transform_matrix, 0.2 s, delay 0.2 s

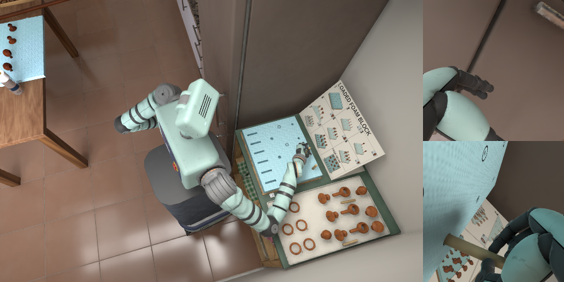R 573 -187 931, 87 -11 -47, 17 98 8, 2, tips 15 28 90, 16 47 92, 6 37 55. L 83 384 692, 17 29 -94, -98 8 -16, 81, tips 13 10 103, 18 -89 104, 3 -90 105. Base. Camera -73 -481 2216, 15 39 -91, 90 -43 -3
right matrix: -0.456 0.167 0.874 0.573 0.151 0.983 -0.109 -0.187 -0.877 0.082 -0.473 0.931; gripper: 0.002; thumb: 0.015 0.028 0.090; index: 0.016 0.047 0.092; middle: 0.006 0.037 0.055
left matrix: -0.026 -0.985 0.172 0.083 -0.955 0.075 0.288 0.384 -0.296 -0.157 -0.942 0.692; gripper: 0.081; thumb: 0.013 0.010 0.103; index: 0.018 -0.089 0.104; middle: 0.003 -0.090 0.105
base: 0.000 0.000 0.000

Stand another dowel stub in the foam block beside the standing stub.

right matrix: -0.456 0.167 0.874 0.573 0.150 0.983 -0.109 -0.187 -0.877 0.082 -0.473 0.916; gripper: 0.000; thumb: 0.015 0.031 0.089; index: 0.016 0.043 0.090; middle: 0.006 0.037 0.056
